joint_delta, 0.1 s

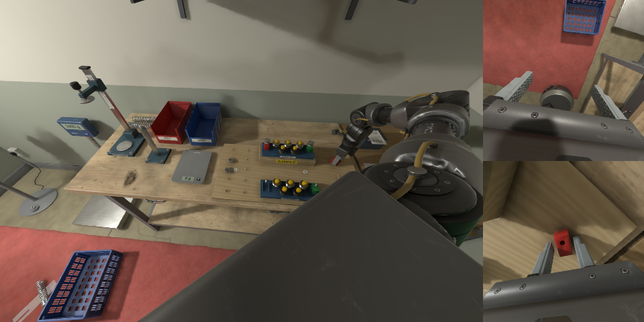R joints 65 82 -106 64 -52 14 -114, 278 -752 40, 0 0 -100, 18 -98 0, 38. L joints -69 125 15 45 -50 47 141, 447 758 217, 2 1 -100, 79 -61 1, 110. Torso joints 908. Base. Head -32 52. Camera 89 -41 702, 54 -33 -78, -54 -84 -1

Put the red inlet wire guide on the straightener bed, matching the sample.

R493497497497510502503500 L494500500500500500500500
